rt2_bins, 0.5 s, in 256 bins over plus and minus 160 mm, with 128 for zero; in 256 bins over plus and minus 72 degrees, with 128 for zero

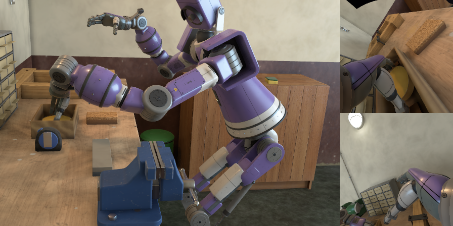R 500 -240 312, 37 86 -35, 89 -22 41, 96, tips 15 -12 123, 21 106 124, 4 106 125, -13 107 122. L 649 198 31, 28 0 -96, -1 100 0, 96, tips 15 18 120, 21 -112 121, 4 -112 122, -13 -113 119. Camera 484 1456 438, -16 -94 -29, -99 16 5

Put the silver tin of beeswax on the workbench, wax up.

0 128 128 128 128 128 128 0 128 128 128 128 128 128 128 128 128 128 128 128 128 128 128 128 128 128 27 128 118 132 128 142 132 128 141 131 128 141 131
